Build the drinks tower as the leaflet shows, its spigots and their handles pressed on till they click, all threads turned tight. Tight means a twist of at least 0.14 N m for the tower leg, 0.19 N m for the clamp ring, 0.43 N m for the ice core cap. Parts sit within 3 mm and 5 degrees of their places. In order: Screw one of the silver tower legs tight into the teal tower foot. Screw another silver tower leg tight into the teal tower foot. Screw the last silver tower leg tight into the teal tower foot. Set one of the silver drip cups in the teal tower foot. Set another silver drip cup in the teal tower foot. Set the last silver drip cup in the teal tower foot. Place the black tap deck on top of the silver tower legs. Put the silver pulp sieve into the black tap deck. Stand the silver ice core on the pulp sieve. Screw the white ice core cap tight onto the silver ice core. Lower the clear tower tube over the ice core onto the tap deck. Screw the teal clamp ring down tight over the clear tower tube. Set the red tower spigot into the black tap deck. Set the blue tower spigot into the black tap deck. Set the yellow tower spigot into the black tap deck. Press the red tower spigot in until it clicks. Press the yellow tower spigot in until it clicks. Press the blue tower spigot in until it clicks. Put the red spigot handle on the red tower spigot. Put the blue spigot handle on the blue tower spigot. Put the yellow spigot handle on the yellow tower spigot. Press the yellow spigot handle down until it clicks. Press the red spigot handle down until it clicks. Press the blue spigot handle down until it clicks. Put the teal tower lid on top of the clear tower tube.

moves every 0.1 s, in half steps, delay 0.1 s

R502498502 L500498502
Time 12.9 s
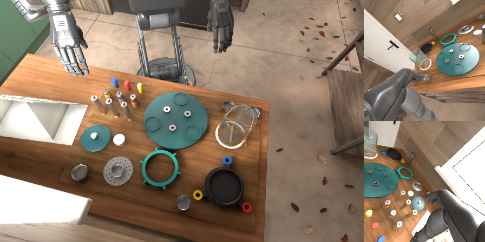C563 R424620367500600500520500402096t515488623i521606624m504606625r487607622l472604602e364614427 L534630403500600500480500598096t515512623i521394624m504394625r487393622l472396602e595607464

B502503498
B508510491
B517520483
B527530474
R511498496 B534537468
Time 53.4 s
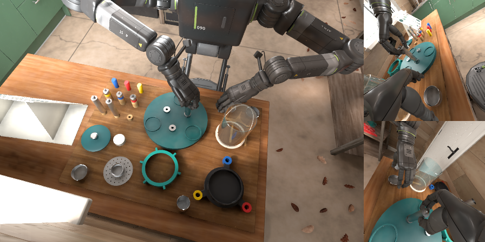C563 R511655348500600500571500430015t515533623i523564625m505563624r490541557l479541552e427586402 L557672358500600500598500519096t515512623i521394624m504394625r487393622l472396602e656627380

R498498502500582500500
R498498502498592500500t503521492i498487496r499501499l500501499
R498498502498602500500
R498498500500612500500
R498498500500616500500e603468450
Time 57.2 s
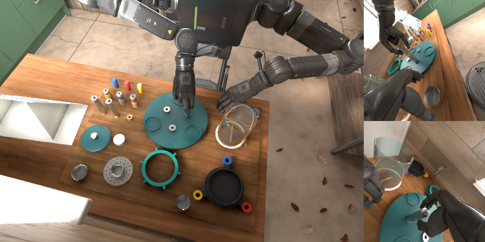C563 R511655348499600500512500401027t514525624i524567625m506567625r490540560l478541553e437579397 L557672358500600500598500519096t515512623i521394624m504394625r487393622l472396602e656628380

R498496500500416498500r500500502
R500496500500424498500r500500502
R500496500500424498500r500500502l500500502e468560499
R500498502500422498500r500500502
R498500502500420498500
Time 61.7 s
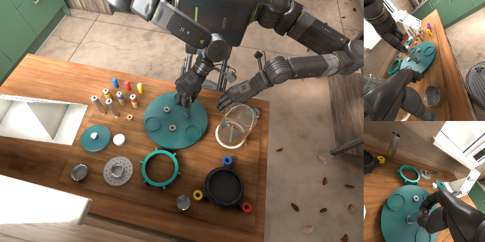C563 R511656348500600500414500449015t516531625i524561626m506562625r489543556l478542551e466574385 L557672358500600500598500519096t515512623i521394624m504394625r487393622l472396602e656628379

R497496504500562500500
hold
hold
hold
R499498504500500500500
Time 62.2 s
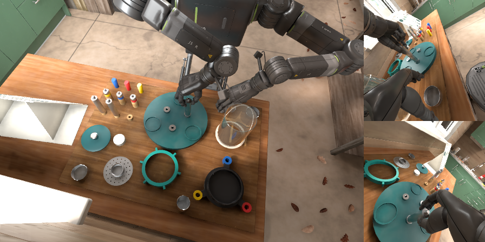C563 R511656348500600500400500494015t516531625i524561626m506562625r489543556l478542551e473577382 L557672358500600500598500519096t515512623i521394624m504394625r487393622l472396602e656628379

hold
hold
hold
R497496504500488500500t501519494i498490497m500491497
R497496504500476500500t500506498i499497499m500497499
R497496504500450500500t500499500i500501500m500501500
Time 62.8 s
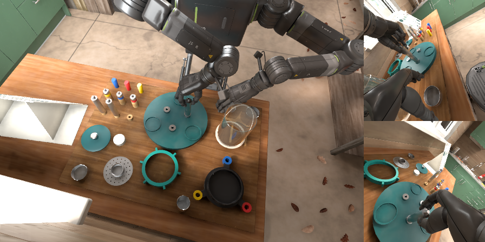C563 R511656348500600500400500495015t516532624i524561626m506562625r489543556l478542551e473577382 L557672358500600500598500519096t515512623i521394624m504394625r487393622l472396602e656628380

R497496504502426498500t500499500i500501500
R495496503500402498500t499499500i500502500m500502500e441484525
R495498503500388498500t499498500i500502500m500503500
R497500504500382500500t499495500i500505500m500505500r500499502l500499501e413494536
R498498502500382500500r500499504l500499504
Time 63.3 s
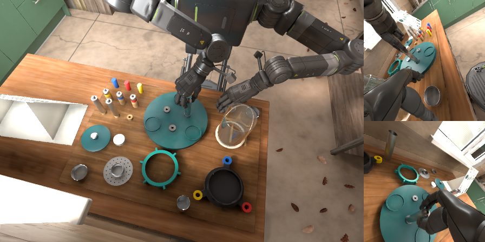C563 R511655348500600500423500436021t516528625i524565626m506564625r489543556l478542551e462574386 L557672358500600500598500519096t515512623i521394624m504394625r487393622l472396602e656628380

R500498502500382500500t499498500l500499503e395516546
R497498504500382498500r500499506l501499505
R497500504500384498500i499500500e400532553
R498498502500388498500r500500503l500500503e419526550
R500498502500400498500r500500502l500500502
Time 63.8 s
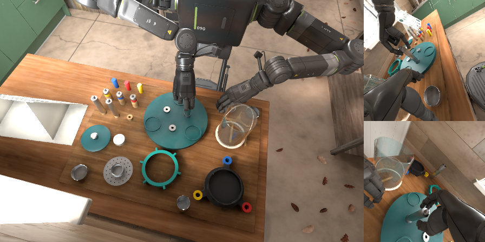C563 R511655348499600501502501400029t515525625i524569626m506568625r490541562l478540556e437579397 L557672358500600500598500519096t515512623i521394624m504394625r487393622l472396602e656628380

R500498500498414498500r500500502l501499502e459522526
R498498500500424498500l501500501
R498496498500426498500r500500501l501500501e468560499
R498496500500422498500
R498500502500420498500
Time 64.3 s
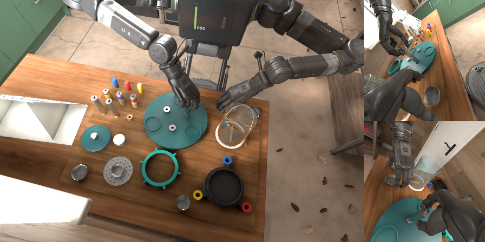C563 R511655348500600501575501433029t515525625i523569626m506568625r490541565l479539559e427586402 L557672358500600500598500519096t515512623i521394624m504394625r487393622l472396602e656628380

R498498502498414500500
R500498502498404500500
R502498502498396500500
R502498500500388500500e557548436
R502498500500384500500e574528433
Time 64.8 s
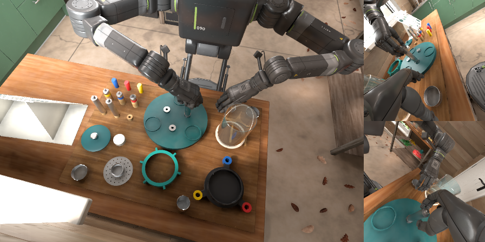C563 R510655348500600500600500501029t515525625i523569626m506568625r490541565l479539559e427605394 L557672358500600500598500519096t515512623i521394624m504394625r487393622l472396602e656628380

R502498500500380500500
R502498502500380500500e596510437
R500500502500382500500
R500498502500402502500
R498498502500442502500e550496478
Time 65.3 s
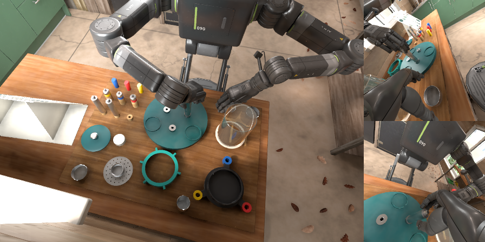C563 R511655347501600500563499578029t515525625i523569626m506568625r490541566l479539559e447610379 L557672358500600500598500519096t515512623i521394624m504394625r487393622l472396602e656628380

hold
hold
hold
R498498502498504500500t500504500i500496500m500498500
R498498502498506500500t500507500i500493500m500495500
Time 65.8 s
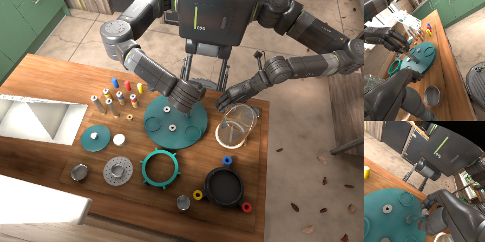C563 R511655347500600501533499595029t515525625i523569626m506568625r490541566l479539559e453610377 L557672358500600500598500519096t515512623i521394624m504394625r487393622l472396602e656627380

R496498501500508500500i500493500
R498498502500512500500t500506500i500493500m500495500
R498498502500528500500t500502499i500497499m500499499
R498498502500550500500t501513496i499492497m500494497r500500499l500500499
R498500502500580500500t503524491i498487495m500489495r500500497l500500497e436496534
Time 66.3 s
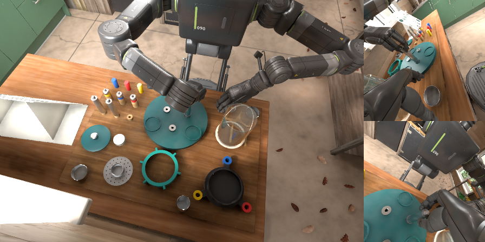C563 R511655347500600500542500591018t514530625i524563627m506564626r490541566l479539559e451610378 L557672358500600500598500519096t515512623i521394624m504394625r487393622l472396602e656627380

R497498504500606500500t505531486i497483493m500485493
R497498504498620500500t505530487r500500497l501501497e406482564
R497498504498626500500r500500497l501501498
R497498504498624500500i497483494l501501498e426462571
R498498502500620500500r500501497l500500498e447438566
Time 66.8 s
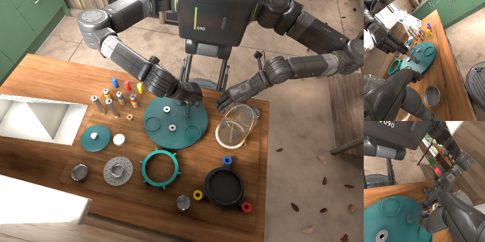C563 R510656348499600500596501530015t514533624i524562626m507564625r490541561l479540556e432607389 L557672358500600500598500519096t515512623i521394624m504394625r487393622l472396602e656628380

R498498502498606500500
R498498502498590500500r500501497l500500498e491418541
R498498502498582500500
R498498502500578500500
R496498501500574500500r500501498l500501499e527436510
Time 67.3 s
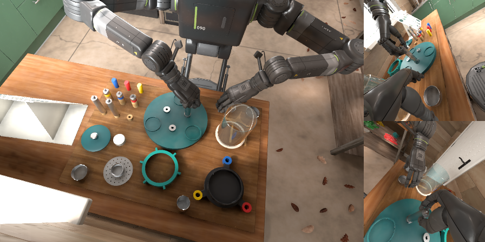C563 R511655348500600500585500448015t515533624i525562626m507564625r490542558l478540553e425591401 L557672358500600500598500519096t515512623i521394624m504394625r487393622l472396602e656628380

R496498501500574502500e521472495
R496498501500580502500
R496498501500586500500
R496498501498586500500
R496498501500586502500
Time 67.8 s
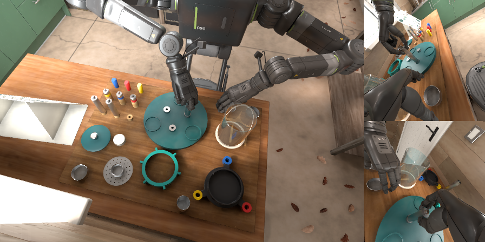C563 R511655348500600501537500407015t516533624i525562626m507564625r490543556l478541552e432582400 L557672358500600500598500519096t515512623i521394624m504394625r487393622l472396602e656628380

R496498501500586502500
R496498499500578502500t507529488i495482493m498485494l500500499e569474465
R494498501500558502500
R492498501502540502500t511529487i496484493
R495498503500494500500
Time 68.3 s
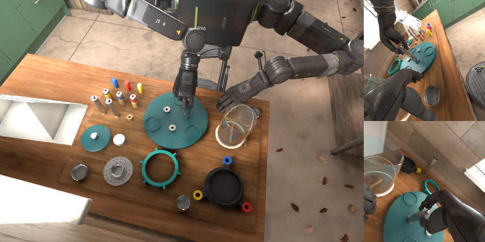C563 R512656348501600499476500403014t510533624i524560625m506564625r490543556l478541551e446576392 L557672358500600500598500519096t515512623i521394624m504394625r487393622l472396602e656628380

Rt513530487
R495498503
hold
hold
R496498501502524500500
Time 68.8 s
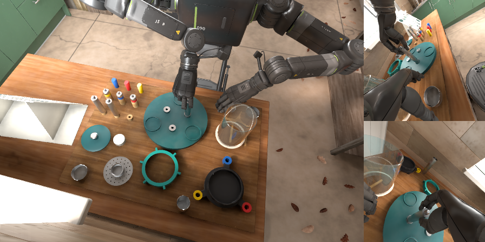C563 R511656348501600499479499402014t512533624i525561625m505563625r490543556l478541551e445577392 L557672358500600500598500519096t515512623i521394624m504394625r487393622l472396602e656628379

R496498501502544502500t513530487i495483493e543486483
R494498501502544502500
R492498501502530502500
hold
hold
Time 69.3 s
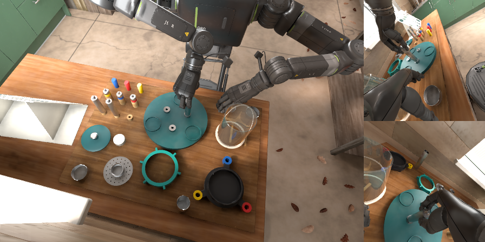C563 R512656348500600500458500409014t513533624i524560625m505563625r490543556l478541551e451576390 L557672358500600500598500519096t515512623i521394624m504394625r487393622l472396602e656628380

R491498503500504500500
hold
hold
R498498502500500500500
Rt513531486
hold
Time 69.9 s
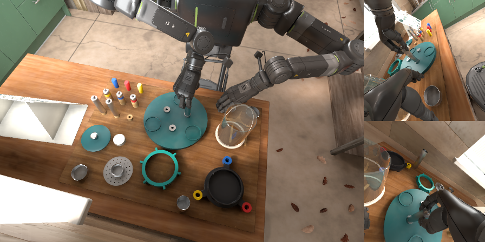C563 R512656348501600500457500410014t513533624i524560625m505563625r490543556l478541551e452576390 L557672358500600500598500519096t515512623i521394624m504394625r487393622l472396602e656628379

hold
R500498502500500500500
hold
hold
hold
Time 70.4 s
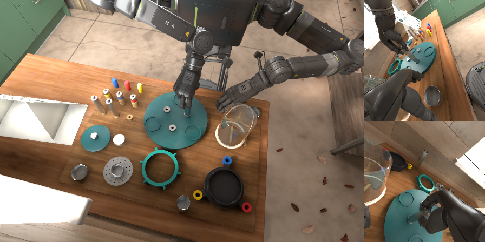C563 R512656348501600499458500409014t513533624i524560625m505563625r490543556l478541551e451576390 L557672358500600500598500519096t515512623i521394624m504394625r487393622l472396602e656628379

R498498502t510522492i498488496m501489496
R493498503500506500500t503507498i499497499m500497499
R489496502502508502500t500499500i500501500m500501500
Rt500499500i499502500m499501500
R493498503t500499500i499501500m500502500
Rt499500500i500502500m500503500
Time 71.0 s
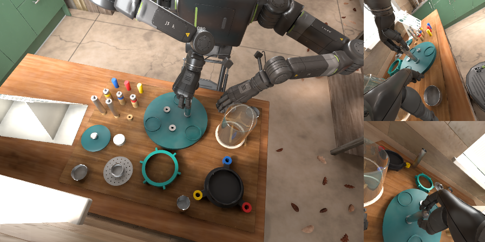C563 R511655348500600500455500411019t514529625i524563626m505564625r490543556l478541551e452576390 L557672358500600500598500519096t515512623i521394624m504394625r487393622l472396602e656628380

Rt500495499i500506499m500506500r500499502l500499501
Rt500488499i500513499m500511500r500499504l501499503
Rt501487499i500512500m501511500l501498506
Rt501492500m501506500r500499506
hold
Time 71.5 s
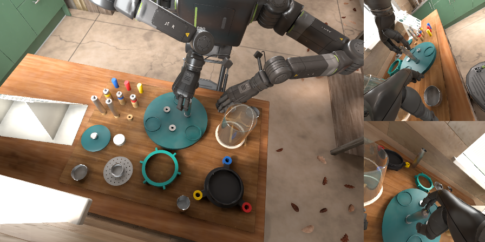C563 R511655348499600500455500411044t514517624i524576625m505577625r490542560l478539555e452576390 L557672358500600500598500519096t515512623i521394624m504394625r487393622l472396602e656628380

Rt501500501r500500503l500500502
Rr500500502
Rr500500502l501500502
hold
R497496504r500500502
R497486504l500500501
R498456502
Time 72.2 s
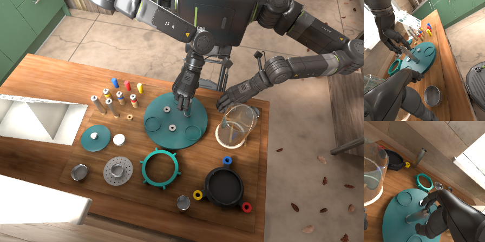C563 R511655348500600500455500411046t515516625i524577625m506577625r490541565l479539559e452576390 L557672358500600500598500519096t515512623i521394624m504394625r487393622l472396602e656628380

R496426501498496498500
R481410503500484498500e460470548
R459414505500470500500e431480564
R426444506500462500500e403506573
R400476506500458500500e381536580
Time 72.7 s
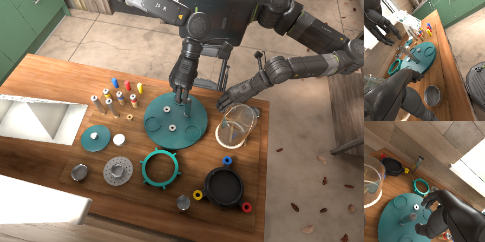C563 R509642348500600500461500408046t515516625i524577625m506577625r490541566l479539560e444570398 L557672358500600500598500519096t515512623i521394624m504394625r487393622l472396602e656628380

R384502505500458500500e379558585
R382512505500456500500e385570593
R384518505500456500500e401576595
R384518505500456500500e417576598
R384516505500456500500
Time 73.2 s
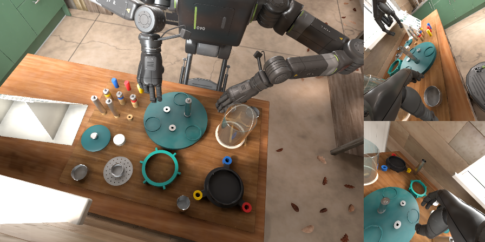C563 R481639348500600500498500400046t515516625i524577625m506577625r490541566l479539560e417583418 L557672358500600500598500519096t515512623i521394624m504394625r487393622l472396602e656628380

R382516505500456500500
R384516505500456500500
R386516506500456502500
R388516506498456502500
R396514505498458502500
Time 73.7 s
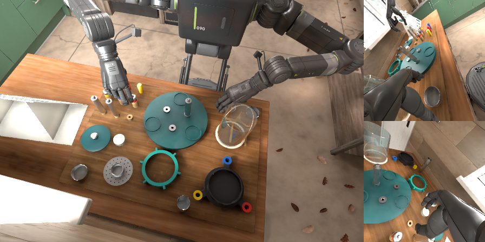C563 R453644348501600501534500406046t515516625i524577625m506577625r490541566l479539560e404600438 L557672358500600500598500519096t515512623i521394624m504394625r487393622l472396602e656628380

R416510504498466500500e495518519
R443506503500476502500
R471502501500488502500
hold
hold
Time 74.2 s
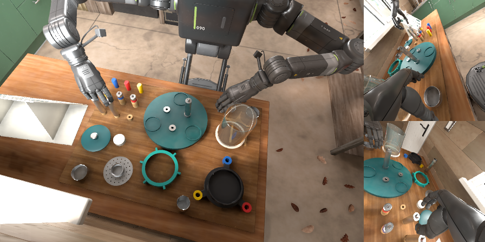C563 R435646349501600500555499417046t515516625i524577625m506577625r490541566l479539560e402605442 L557672358500600500598500519096t515512623i521394624m504394625r487393622l472396602e656628380

hold
hold
hold
R504498501
hold
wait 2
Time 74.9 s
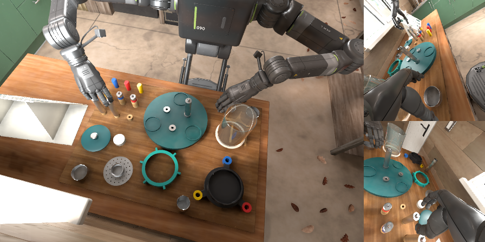C563 R435646348500600500555500417046t515516625i524577625m506577625r490541566l479539560e402605442 L557672358500600500598500519096t515512623i521394624m504394625r487393622l472396602e656628380

R504514501t500504500i500497500m500497500
R504532501t500505500i500495500m500495500
R504548501t500505500i500495500
R502548502t500505500i500495500m501495500
R502542502t500505500i500495500m501495500
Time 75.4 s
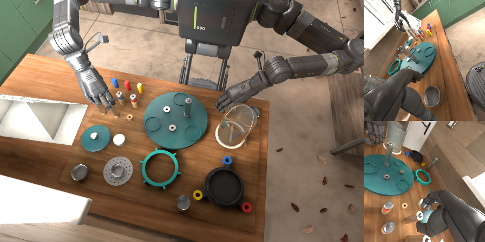C563 R435653348500600500555500417036t515521625i524572625m506572625r490541566l479539560e402607442 L557672358500600500598500519096t515512623i521394624m504394625r487393622l472396602e656628380

R502532502t500505500i500495500m500495500
R502518502t500505500i500495500m500495500
Rt500505500i500495500m500495500
Rt499505500i500495500m500495500
Rt499505500i500495500m500495500
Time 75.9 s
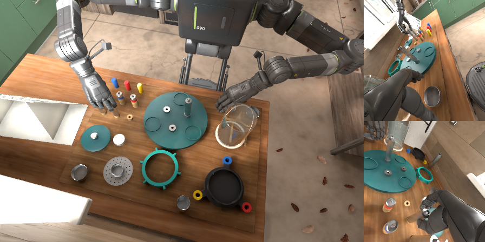C563 R435659348500600500555500417021t516528625i524564625m507564625r490541566l479539560e402609442 L557672358500600500598500519096t515512623i521394624m504394625r487393622l472396602e656628380

Rt500500499i500495500m500499500
Rt501505498i499498499m500498499
Rt501512497i499497499m500496498r500500498l500500498
R502480500500498500500t502516496i499496498m499494497r500500497l501500497
R502452500500492500500t501512497m499495498
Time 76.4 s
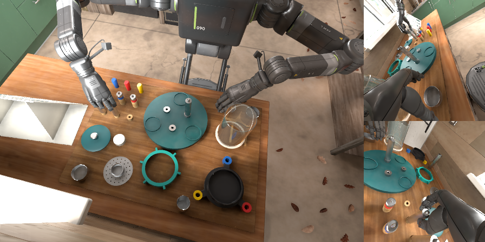C563 R435659348500600500555500417018t515530624i524562626m507563625r490541565l479539559e402609442 L557672358500600500598500519096t515512623i521394624m504394625r487393622l472396602e656628380

R515428496500476500500r500500497l501501497e507474481
R536424490500454500500m500494498r500500497
R562438482500436500500t501512496i499494498l500500498
R583460475500426500500t501514496i499493498m500493497r500500497l500500498
R596482471500426500500l500500498
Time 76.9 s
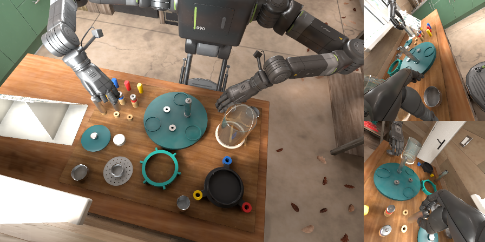C563 R441646347500600500575500434017t515531624i524562625m506563625r490541561l479540555e404604435 L557672358500600500598500519096t515512623i521394624m504394625r487393622l472396602e656628380

R600492470500426500500r500500497l500501498e541484397
R600492470498424500500l500501498e550488395
R598492472498424500500r499501498e558490394
R600492474500424500500e571494390
R600492472500426500500e583494390
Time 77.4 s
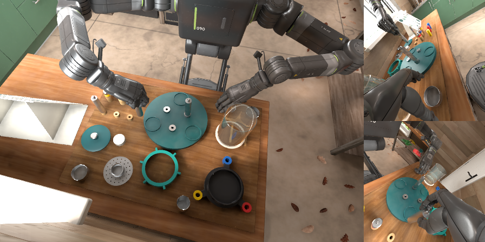C563 R467643339500600500600500498016t515531624i524562625m506563625r490541557l479541552e415600411 L557672358500600500598500519096t515512623i521394624m504394625r487393622l472396602e656628380

R600490472500426498500r500501499l500501499e594498394
R598496472500424498500e608502396
R589508474500428500500
R577524478498432500500
R553538486498444500500
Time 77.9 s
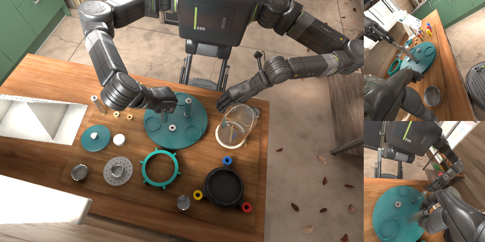C563 R488643333501600500585499552016t515531624i524562625m506563625r490542556l478542551e438600386 L557672358500600500598500519096t515512623i521394624m504394625r487393622l472396602e656628380

R527542494498462500500
R506530499498480500500
R498516502500492500500
hold
hold
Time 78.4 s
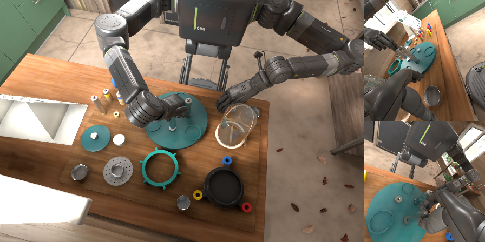C563 R496651331501600500566499575016t515531624i524562625m506563625r490542556l478542551e450606379 L557672358500600500598500519096t515512623i521394624m504394625r487393622l472396602e656628380

hold
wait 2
R495496503
hold
hold
R497498504
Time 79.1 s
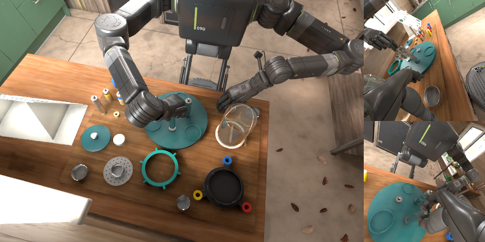C563 R495651331501600500566499575016t515531624i524562625m506563625r490542556l478542551e450606379 L557672358500600500598500519096t515512623i521394624m504394625r487393622l472396602e656628380

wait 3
R499502504
R499506504502500500500
R499510504
R500508502e504500499
R498508502e502500498
